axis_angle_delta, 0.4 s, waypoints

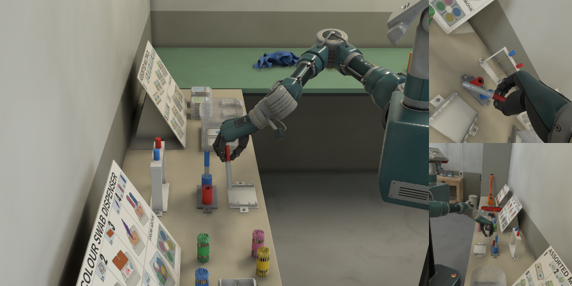R 523 -62 134, 26 -16 -95, 85 50 15, 10, tips 16 35 124, 24 60 125, 7 59 125, -10 42 56, -22 42 51. Base. Camera 134 1177 854, 29 -84 -46, -94 -33 1

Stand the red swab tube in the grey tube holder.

position: 1.1 3.0 3.2; rotation: -0.85 -0.50 0.18 25.6; gripper: 0.0; thumb: 0.1 1.2 -0.4; index: -0.1 -0.6 -0.2; middle: -0.1 -0.5 -0.2; ring: 0.0 0.0 0.0; little: 0.0 0.0 0.0
base: 0.0 0.0 0.0
